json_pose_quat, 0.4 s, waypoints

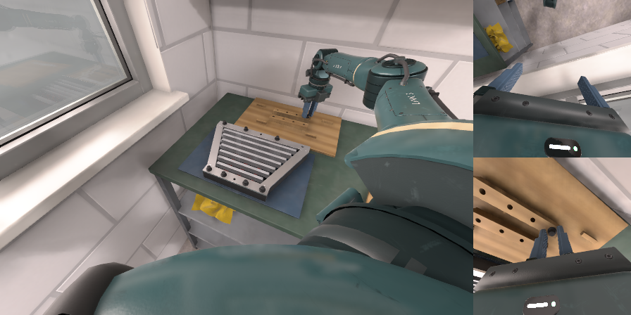R 455 -656 43, 0 0 -100, -27 -96 0, 20. L 398 213 311, 0 0 -100, 0 100 0, 110. Base. Head -35 47. Camera 95 -46 472, 56 -39 -73, -57 -82 0
{"right": {"position": [0.455, -0.656, 0.043], "rotation": [0.000, -0.991, 0.134, 0.000], "gripper": 0.020}, "left": {"position": [0.398, 0.213, 0.311], "rotation": [0.000, 0.000, -1.000, 0.001], "gripper": 0.110}, "base": [0.000, 0.000, 0.000], "head": [-0.612, 0.820]}

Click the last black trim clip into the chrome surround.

{"right": {"position": [0.455, -0.656, 0.044], "gripper": 0.000}}
